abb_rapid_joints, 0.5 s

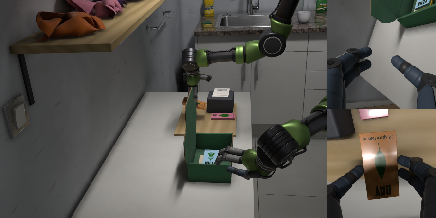R joints 18 12 72 -40 -85 -88, 495 -432 99, 0 0 -100, 28 96 0, 52, tips 0 -36 145, 12 33 147, -12 33 147. L joints 35 5 86 33 -107 -62, 508 294 201, 59 -71 -39, -60 -6 -80, 31, tips 0 25 145, 12 -24 147, -12 -24 147. Torso joints 767. Base. Camera 719 1266 822, -4 -91 -40, -99 8 -8
T_ROB_R: MoveAbsJ [18.3,12.5,72.4,-40.3,-84.6,-88.1], vmax, fine, tool0;
T_ROB_R: g_MoveTo 52.3;
T_ROB_R: Set_thumb [0.0,-36.4,145.0];
T_ROB_R: Set_index [11.5,32.6,146.5];
T_ROB_R: Set_middle [-11.5,33.4,146.9];
T_ROB_L: MoveAbsJ [35.0,4.5,86.1,32.5,-106.5,-61.9], vmax, fine, tool0;
T_ROB_L: g_MoveTo 31.2;
T_ROB_L: Set_thumb [0.0,24.7,145.3];
T_ROB_L: Set_index [11.5,-23.6,146.6];
T_ROB_L: Set_middle [-11.5,-23.6,146.6];
Set_torso [767.4];
Set_base [0.0,0.0,0.0];

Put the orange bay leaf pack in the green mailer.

T_ROB_R: MoveAbsJ [2.7,-6.3,97.5,-39.0,-82.3,-100.9], vmax, fine, tool0;
T_ROB_R: g_MoveTo 33.2;
T_ROB_R: Set_thumb [0.0,-24.7,143.9];
T_ROB_R: Set_index [11.5,23.0,145.1];
T_ROB_R: Set_middle [-11.5,22.0,144.9];
T_ROB_L: MoveAbsJ [35.0,4.6,85.9,32.5,-106.5,-61.9], vmax, fine, tool0;
T_ROB_L: g_MoveTo 31.6;
T_ROB_L: Set_thumb [0.0,24.8,145.5];
T_ROB_L: Set_index [11.5,-23.9,146.7];
T_ROB_L: Set_middle [-11.5,-23.9,146.7];
Set_base [0.0,0.1,0.0];
